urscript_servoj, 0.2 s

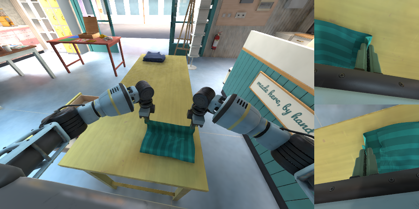R joints 88 25 -70 86 68 -97 -34, 537 -130 885, 0 0 -100, -100 1 0, 3. L joints 88 23 -70 83 67 -97 -36, 547 126 886, 0 0 -100, 100 0 0, 3. Torso joints 449. Base. Head 9 43. Camera 171 12 1369, 72 11 -68, 15 -99 0
servoj([1.5280, 0.4375, -1.2269, 1.4953, 1.1829, -1.6854, -0.5892]) # right
rq_move(249) # right
servoj([1.5359, 0.4074, -1.2190, 1.4416, 1.1725, -1.6904, -0.6272]) # left
rq_move(249) # left
set_torso([0.449])
set_base([0.000, 0.000, 0.0000])
set_head([0.1486, 0.7491])

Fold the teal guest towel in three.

servoj([1.5125, 0.4714, -1.2341, 1.5852, 1.1909, -1.6955, -0.5344]) # right
rq_move(255) # right
servoj([1.5272, 0.4444, -1.2374, 1.5380, 1.1908, -1.6960, -0.5633]) # left
rq_move(243) # left
